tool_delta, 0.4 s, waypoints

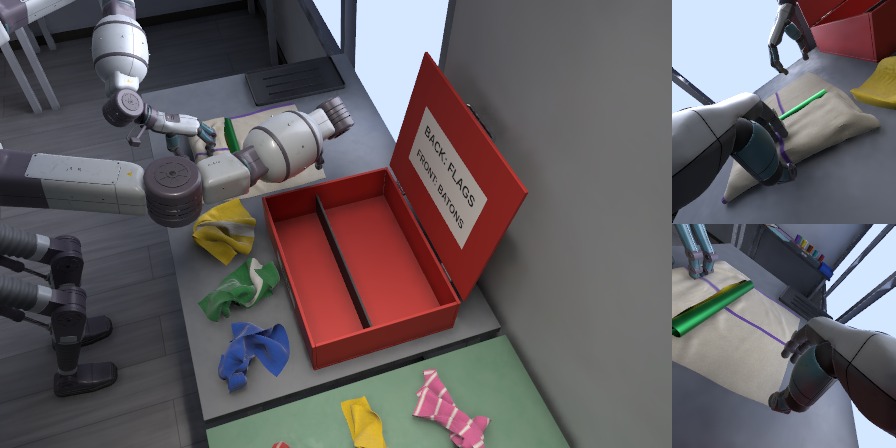R -65 1181 1208, 0 100 1, -32 -1 95, 70, tips 21 13 153, 30 103 155, 6 103 155. L -407 1207 1231, 17 98 6, -93 19 -31, 51, tips 21 -22 153, 30 -93 155, 6 -93 154. Base. Camera 1254, 0 78 63, 100 0 0

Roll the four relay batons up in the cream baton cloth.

R500500500t500500500i500500500m500500500 L500508507503500500498t500500500i500501500m500500500 B500500500
